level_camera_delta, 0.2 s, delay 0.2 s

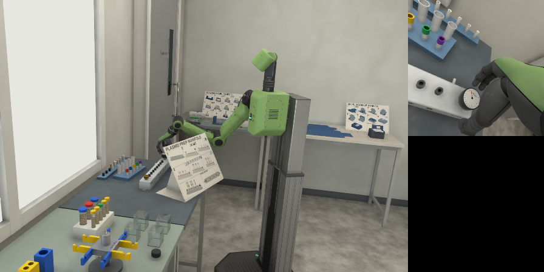R -206 700 2224, 15 99 5, -92 12 38, 67, tips 19 1 122, 24 83 126, 6 83 125, -10 40 66. Base. Camera 803, 1 25 97, 100 -6 0

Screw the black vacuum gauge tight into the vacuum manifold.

R497501498511476496492t496509502i500501500m500500500r500500500 B500500500
